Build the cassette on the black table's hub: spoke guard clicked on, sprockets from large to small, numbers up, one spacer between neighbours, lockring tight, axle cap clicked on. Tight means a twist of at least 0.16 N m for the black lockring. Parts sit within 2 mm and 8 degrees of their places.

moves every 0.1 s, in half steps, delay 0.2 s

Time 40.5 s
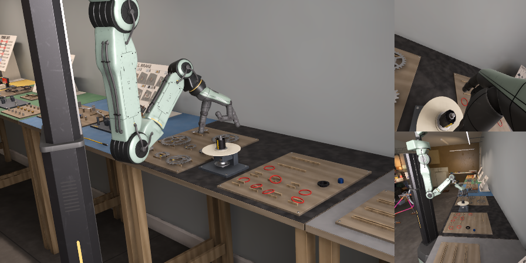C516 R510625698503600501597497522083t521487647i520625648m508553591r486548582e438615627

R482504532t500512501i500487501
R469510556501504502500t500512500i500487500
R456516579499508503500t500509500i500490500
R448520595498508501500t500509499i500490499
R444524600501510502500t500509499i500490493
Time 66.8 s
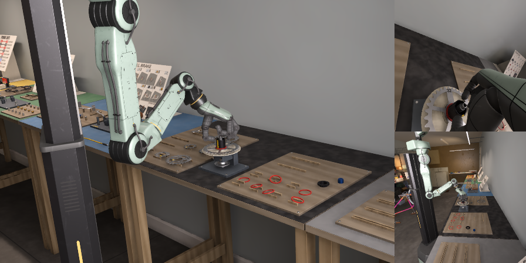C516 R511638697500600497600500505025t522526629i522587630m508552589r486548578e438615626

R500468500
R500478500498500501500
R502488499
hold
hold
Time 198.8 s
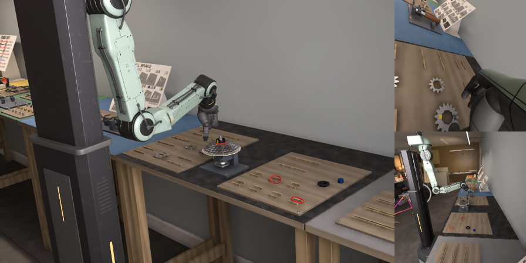C516 R497647741500600500507500600039t520516638i520596640m508553590r487548580e442604648

R500540500
R502540499
R500536500
R500530500
R500524500
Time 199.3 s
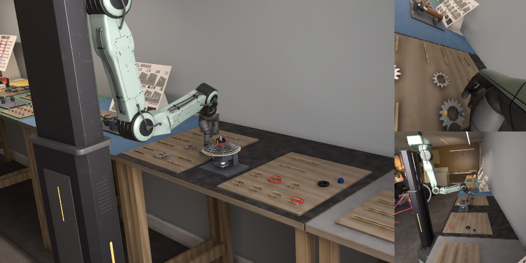C516 R497656741500600500507500600039t520516638i520596640m508553590r487548580e442604648

R500520500
R499514498
R500508500
R500504500
hold
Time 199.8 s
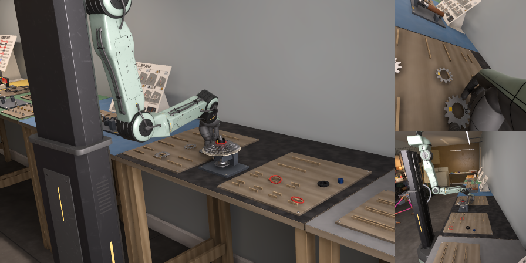C516 R497661741500600500507500600039t520516638i520596640m508553590r487548580e442604647

hold
R499504498t500502500i500498500
Rt500505499i500495499m500500498r500500499
Rt500506499i501494499m500499496r500500496
R500506500t500506499i501493499
R500506500501500502500t501506499i501493499m500500496r500500496
Rt501507499m500500496r500500497
R500506500500500500500i501493499m500500496r500500497
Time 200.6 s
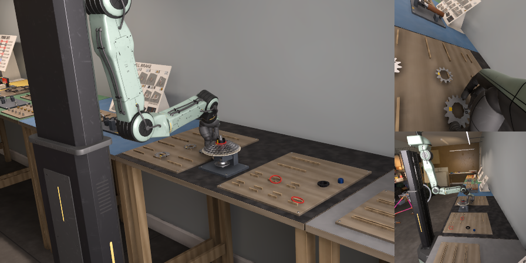C516 R497661741500600500507500600035t520519638i520594639m508552586r487548576e442604647

Rm500500496r500501497
R497506499
Rm500500496r500501497
hold
R499504498m500501497r500501497
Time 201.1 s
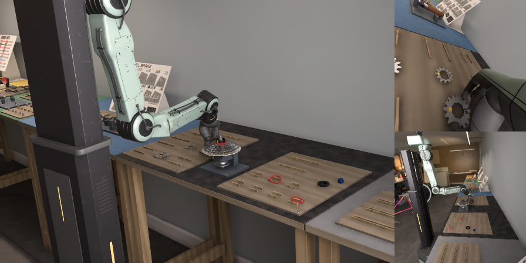C516 R497661741500600501507499600036t520518637i520594639m508552580r487549572e442604647

R499500498
R498496501
R498488501m500501499r500501499
R500482500
R502480499
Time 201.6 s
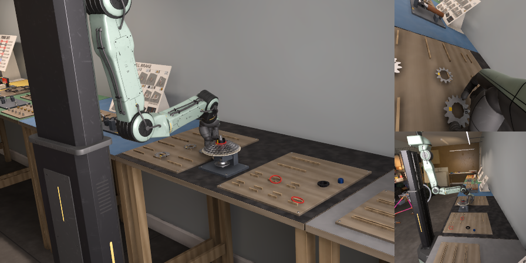C516 R497661741500600500507500600036t520519638i520594639m508553576r487551568e442604647

R500478500
R500484500
R500492500
hold
hold
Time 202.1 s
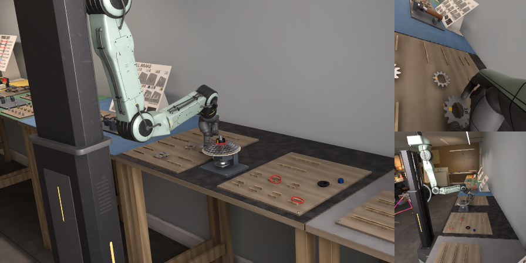C516 R497656741500600501507499600036t520519638i520594639m508554575r487551567e442604647

hold
R503482490500498500500
R507460478500496500500
R512436462500494500500
R516422448500492500500
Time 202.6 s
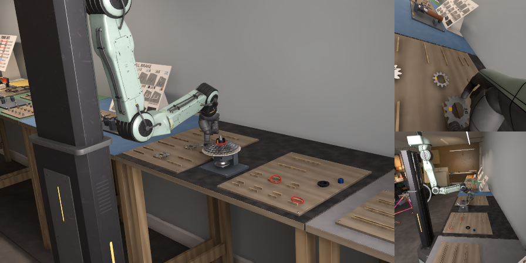C516 R497654740500600500506500600036t520519638i520594639m508554575r487551567e442604647

R519420440498488501500
R520428436498486501500
R522440435498486501500
R522454435498484501500
R522470431499484503500
